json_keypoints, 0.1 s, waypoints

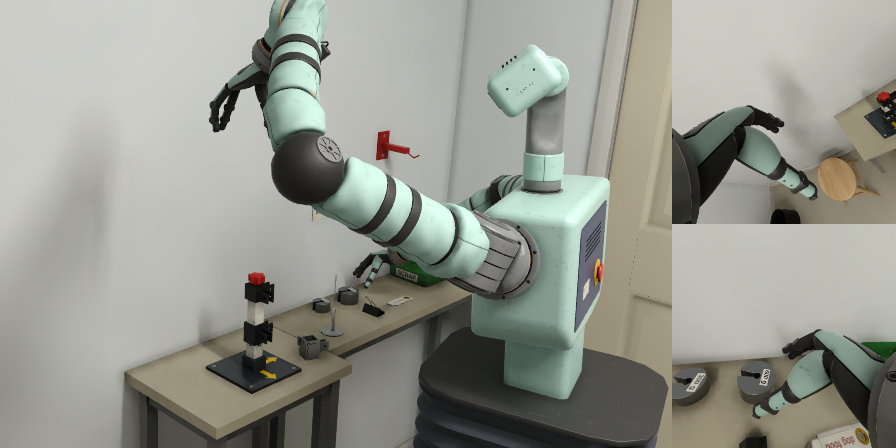R 575 -529 66, 43 40 -81, 68 -74 0, 78, tips 13 -6 105, 18 84 106, 3 85 105. L 450 243 595, 0 0 -100, -100 0 0, 81, tips 13 10 103, 18 -89 104, 3 -89 105. Base. Camera -241 1282 826, 43 -85 -29, -88 -46 6
{"right": {"points": [523.6, -576.4, 163.3, 542.4, -492.9, 66.0, 608.3, -564.8, 65.9], "thumb": [12.5, -5.7, 104.6], "index": [17.8, 84.5, 105.8], "middle": [3.1, 84.6, 105.4]}, "left": {"points": [449.8, 243.4, 715.2, 399.3, 243.3, 595.3, 499.9, 243.3, 595.1], "thumb": [12.7, 10.3, 103.3], "index": [17.8, -89.0, 104.3], "middle": [3.4, -89.5, 105.3]}, "base": [0.0, 0.0, 0.000]}

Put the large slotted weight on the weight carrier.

{"right": {"points": [526.8, -574.3, 158.4, 546.3, -491.6, 61.1, 610.8, -562.0, 61.1], "thumb": [12.5, -3.7, 104.6], "index": [17.8, 84.5, 105.9], "middle": [3.1, 82.6, 105.4]}, "left": {"points": [449.7, 244.3, 715.0, 399.4, 244.1, 595.1, 500.0, 244.1, 595.0]}, "base": [0.0, 0.2, 0.000]}
